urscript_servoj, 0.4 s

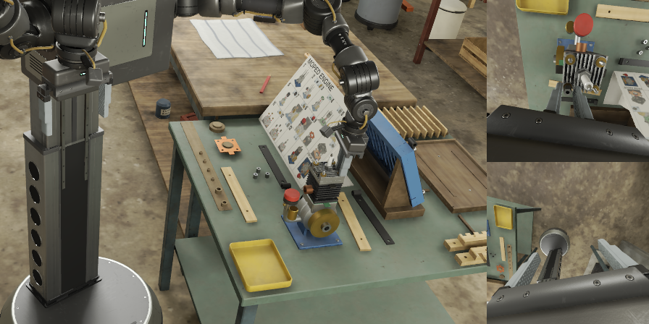R joints -29 146 45 97 -83 47 137, 477 -352 1391, 0 0 -100, 0 -100 0, 110. L joints 100 37 -125 70 -66 17 -1, 604 417 1048, 0 0 -100, -82 57 0, 21. Torso joints 888. Base. Camera 1392 -956 2086, -52 63 -57, 69 71 15
servoj([-0.4996, 2.5567, 0.7862, 1.6975, -1.4412, 0.8133, 2.3830]) # right
rq_move(0) # right
servoj([1.7501, 0.6518, -2.1735, 1.2236, -1.1487, 0.3023, -0.0134]) # left
rq_move(207) # left
set_torso([0.888])
set_base([0.000, 0.000, 0.0000])

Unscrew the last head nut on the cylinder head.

servoj([-0.4992, 2.5569, 0.7859, 1.6968, -1.4420, 0.8140, 2.3819]) # right
servoj([1.7715, 0.6387, -2.2253, 1.2335, -1.1151, 0.3245, -0.9826]) # left
rq_move(208) # left
set_base([0.000, 0.000, 0.0001])
